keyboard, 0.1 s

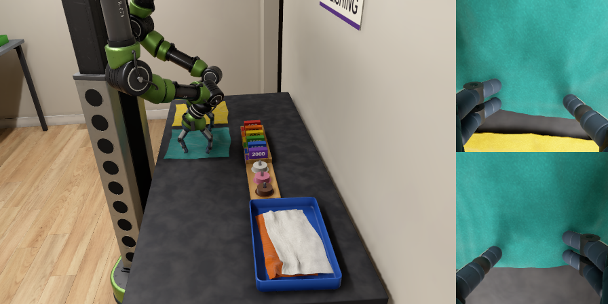R -153 710 1247, 1 100 0, 100 -1 0, 67, tips 0 -43 145, 12 42 147, -12 41 146. L -153 710 1432, 1 100 1, -100 1 0, 68, tips 0 44 146, 12 -42 147, -12 -42 147. Base. Camera 737, -2 50 86, 100 5 0

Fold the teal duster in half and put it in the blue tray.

L> f1 x1
